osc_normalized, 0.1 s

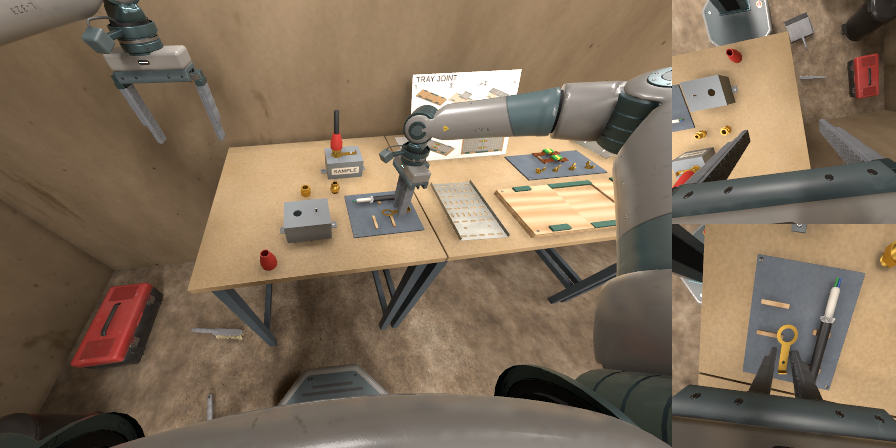R 601 -254 29, -8 0 -100, 99 9 -8, 27. L 665 291 265, 0 0 -100, 0 100 0, 128. Camera 133 -7 544, 63 -6 -77, -9 -100 0

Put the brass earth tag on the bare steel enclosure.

[0.001, 0.002, -0.002, 0.000, 0.000, 0.000, 0.59, 0.000, 0.000, 0.000, 0.000, 0.000, 0.000, -1.00]
